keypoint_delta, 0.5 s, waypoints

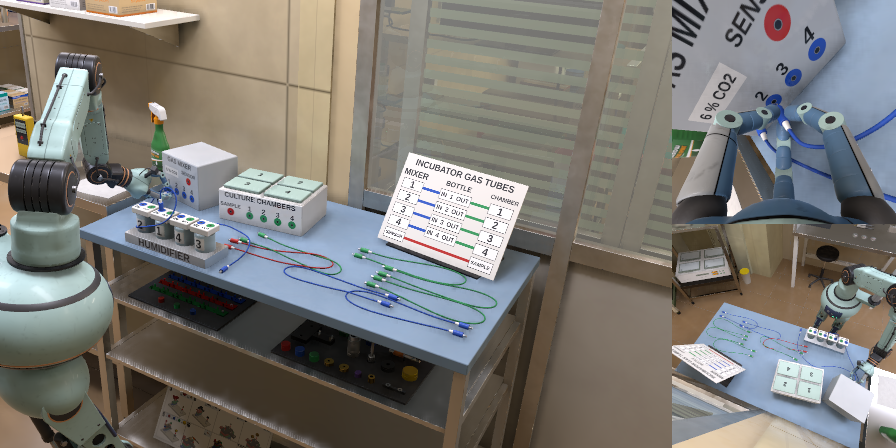R -494 858 2042, 67 50 55, -22 84 -50, 8, tips 0 -14 145, 9 4 145, -10 6 145. Base. Camera 897, 2 42 91, 100 -5 0

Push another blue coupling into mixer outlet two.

R508501507500496502498504498t500517490i476487483m525486482 B500500500
